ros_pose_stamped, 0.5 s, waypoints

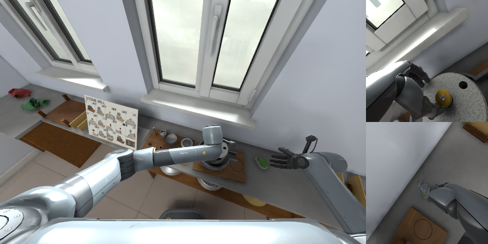R 406 -454 181, 50 64 -59, 1 -68 -73, 9, tips 71 87 86, 30 109 119, 6 116 126, -18 110 120. L 494 -164 187, -1 -3 -100, -96 27 1, 55, tips 25 -11 124, 27 -82 125, 6 -82 125, -13 -40 66. Base. Head 0 50. Camera 128 1 783, 64 0 -77, 0 -100 0
right_pose: {position: {x: 0.4063, y: -0.4541, z: 0.1807}, orientation: {x: -0.885, y: 0.098, z: -0.239, w: 0.388}}
right_gripper: {position: 0.0091}
right_thumb: {thumb_x: 0.0706, thumb_y: 0.0872, thumb_z: 0.0857}
right_index: {index_x: 0.0295, index_y: 0.1095, index_z: 0.1191}
right_middle: {middle_x: 0.0056, middle_y: 0.1162, middle_z: 0.1262}
right_ring: {ring_x: -0.0183, ring_y: 0.1097, ring_z: 0.1205}
left_pose: {position: {x: 0.4935, y: -0.1640, z: 0.1873}, orientation: {x: 0.605, y: -0.796, z: 0.007, w: 0.013}}
left_gripper: {position: 0.0552}
left_thumb: {thumb_x: 0.0251, thumb_y: -0.0106, thumb_z: 0.1238}
left_index: {index_x: 0.0268, index_y: -0.0824, index_z: 0.1246}
left_middle: {middle_x: 0.0056, middle_y: -0.0822, middle_z: 0.1248}
left_ring: {ring_x: -0.0131, ring_y: -0.0399, ring_z: 0.0664}
base: {forward: 0.0000, left: 0.0000, turn_left: 0.000}
head: {pan: 0.002, tilt: 0.873}

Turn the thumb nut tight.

right_pose: {position: {x: 0.4071, y: -0.4545, z: 0.1795}, orientation: {x: -0.885, y: 0.098, z: -0.239, w: 0.388}}
right_gripper: {position: 0.0093}
right_thumb: {thumb_x: 0.0708, thumb_y: 0.0871, thumb_z: 0.0857}
right_index: {index_x: 0.0294, index_y: 0.1089, index_z: 0.1192}
right_middle: {middle_x: 0.0056, middle_y: 0.1164, middle_z: 0.1261}
right_ring: {ring_x: -0.0182, ring_y: 0.1097, ring_z: 0.1205}
left_pose: {position: {x: 0.4899, y: -0.1693, z: 0.1876}, orientation: {x: 0.608, y: -0.794, z: 0.009, w: 0.014}}
left_gripper: {position: 0.0530}
left_thumb: {thumb_x: 0.0183, thumb_y: -0.0104, thumb_z: 0.1239}
left_index: {index_x: 0.0268, index_y: -0.0809, index_z: 0.1246}
left_middle: {middle_x: 0.0056, middle_y: -0.0807, middle_z: 0.1248}
left_ring: {ring_x: -0.0133, ring_y: -0.0400, ring_z: 0.0656}
base: {forward: 0.0002, left: 0.0000, turn_left: 0.001}
head: {pan: 0.005, tilt: 0.872}
